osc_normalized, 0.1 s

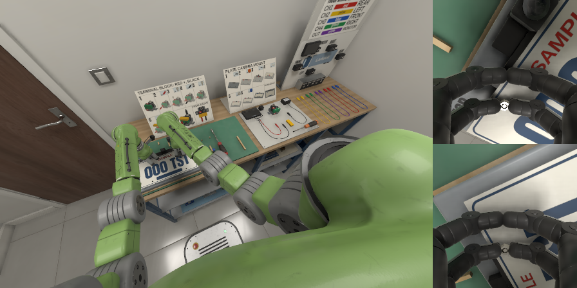R 578 -26 54, -4 -8 -100, -92 38 0, 0, tips 19 -8 130, 18 5 130, -18 11 130, -18 -11 130. L 595 153 54, 5 -7 -100, -84 -54 0, 0, tips 18 8 130, 18 -5 130, -18 -11 130, -18 11 130. Base. Camera 100 -28 768, 52 -22 -82, -39 -92 0

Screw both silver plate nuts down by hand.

[-0.015, 0.012, 0.001, -0.003, 0.003, -0.339, 0.99, 0.000, 0.000, 0.000, 0.000, 0.000, 0.000, 0.000, 0.000, 0.000, 0.000, 0.000, 0.000, -0.030, -0.004, 0.000, 0.007, 0.006, -0.340, 1.00, 0.000, 0.000, 0.000, 0.000, 0.000, 0.000, 0.000, 0.000, 0.000, 0.000, 0.000, 0.000, 0.000, 0.000, 0.000]
